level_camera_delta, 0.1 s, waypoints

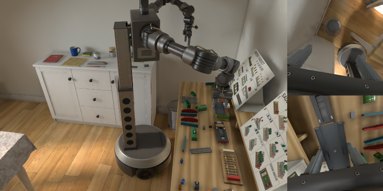R 449 773 1046, 0 100 0, -98 0 18, 58. L 393 657 1933, 0 100 0, 7 0 -100, 110. Base. Camera 1716, -2 54 84, 100 3 0

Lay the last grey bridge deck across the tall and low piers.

R525485577500499500490 L500500500500500500500 B500500500
